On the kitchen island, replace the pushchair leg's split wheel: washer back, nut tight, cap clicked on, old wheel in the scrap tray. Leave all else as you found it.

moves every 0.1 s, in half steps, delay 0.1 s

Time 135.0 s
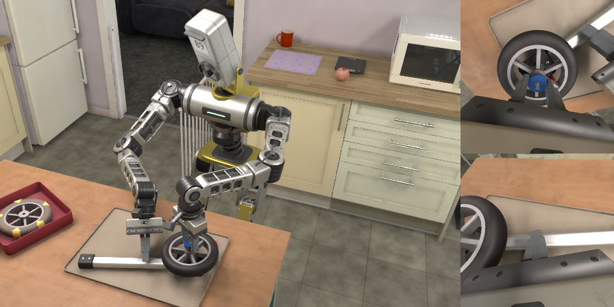C534 R441769492509570429401499487000e411738598 L475754495500600500438500578034e535707535

hold
L499502497500528500500
L499502497500556500500
L501502498500584500500
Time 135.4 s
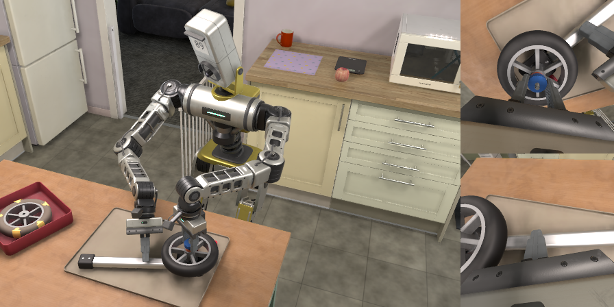C534 R441769492509570429401499487000e411738598 L475754494499600500449500586034e535706535

R499502497500500500500 L497502501500478500500
hold
L500502500
hold
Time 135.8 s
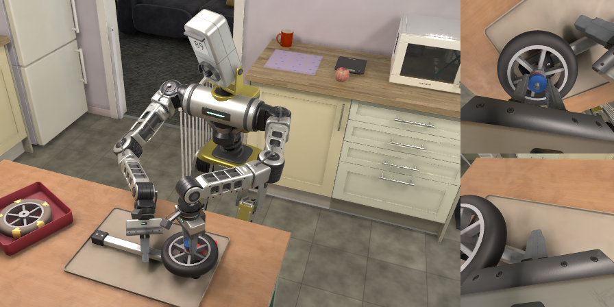C534 R441769492509570429401499487000e411738598 L475754494499600499446500584033e535706535

hold
R500506500
R500514500
L500502500500508500500
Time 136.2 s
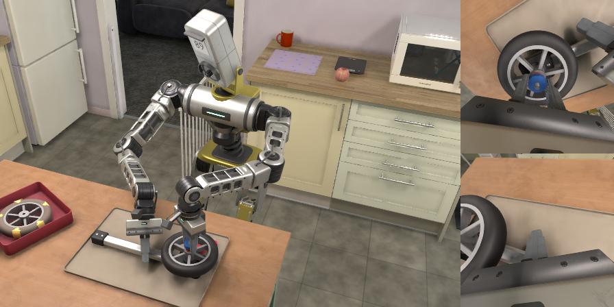C534 R441771492509570429401499487000e411738598 L475754494499600499446500584033e535706535

L500502500500520500500
R500500500 L500502500500526500500
L500502500500530500500
L500502500500530500500
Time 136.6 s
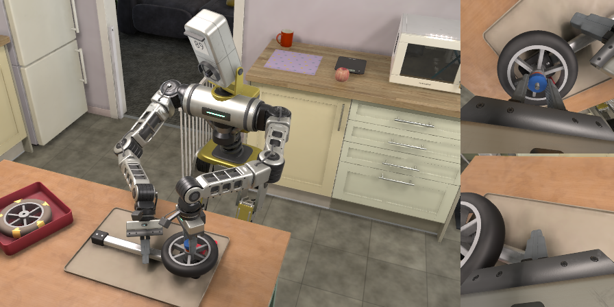C534 R441771492509570429401499487000e411738598 L475754494499600500461500592033e535706535

L500502500500530500500
L500502500500526500500
L500502500500520500500
hold
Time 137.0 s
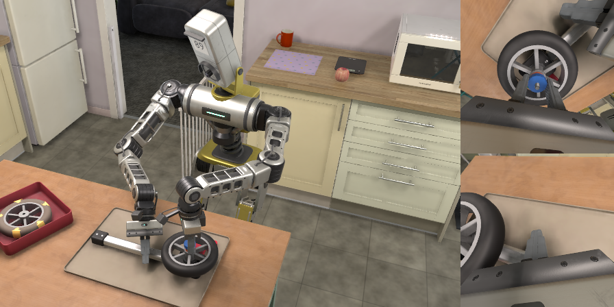C534 R441771492509570429401499487000e411738598 L475754494499600500478500597033e535706535

hold
L500502500500528500500
L500502500500556500500
L500502500500580500500
